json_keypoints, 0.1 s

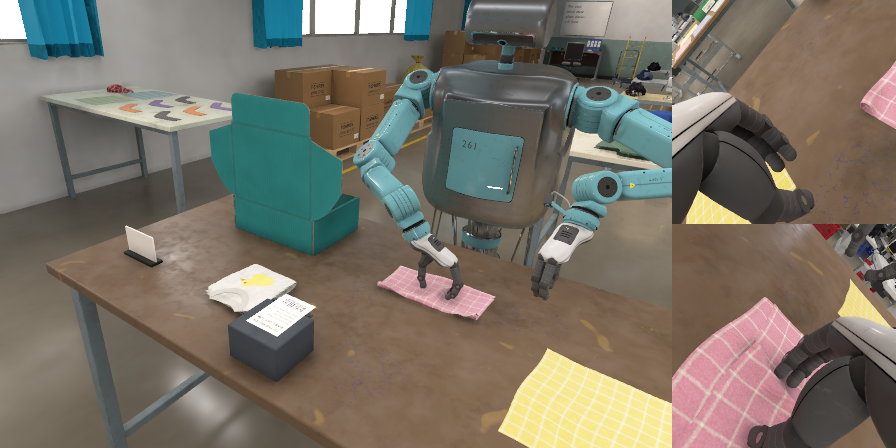R 507 43 815, 0 1 -100, 1 100 1, 51, tips 15 13 124, 21 78 125, 4 80 125. L 508 268 903, 0 0 -100, -98 20 0, 31, tips 16 -24 124, 21 -70 125, 4 -69 125. Base. Camera 1413 340 1395, -76 -50 -42, -56 83 3
{"right": {"points": [506.4, 41.7, 934.9, 506.2, 7.1, 814.6, 506.9, 78.0, 815.1], "thumb": [15.4, 13.0, 123.9], "index": [21.4, 78.2, 125.1], "middle": [4.3, 79.6, 124.9]}, "left": {"points": [507.7, 267.5, 1023.0, 483.0, 272.9, 903.0, 532.5, 262.6, 903.0], "thumb": [15.5, -23.9, 124.1], "index": [21.1, -69.6, 125.0], "middle": [4.0, -69.4, 125.2]}, "base": [0.0, 0.0, 0.000]}

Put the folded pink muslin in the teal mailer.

{"right": {"points": [506.4, 41.5, 933.7, 506.1, 11.4, 813.5, 506.7, 73.8, 814.0], "thumb": [15.4, 17.6, 123.9], "index": [21.4, 73.2, 125.1], "middle": [4.3, 75.2, 124.9]}, "left": {"points": [507.9, 267.4, 1022.9, 483.1, 272.8, 902.9, 532.7, 262.4, 902.9], "thumb": [15.5, -23.9, 124.3], "index": [21.0, -69.9, 125.2], "middle": [4.0, -69.5, 125.1]}, "base": [0.0, 0.1, 0.000]}
